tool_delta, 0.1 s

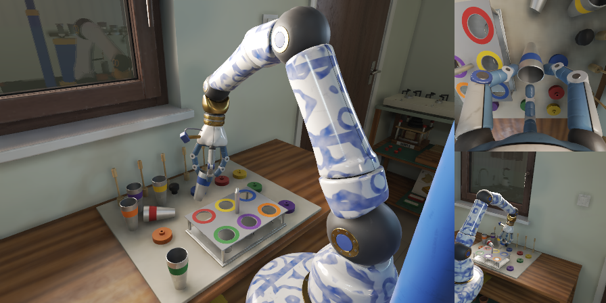R -55 405 726, -11 98 -15, -9 14 99, 43, tips 0 -30 146, 27 16 147, -23 13 146. Base. Camera 522, 0 42 91, 100 0 0

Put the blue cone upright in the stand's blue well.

R492493476499499500484t500503500i496495498m502499499
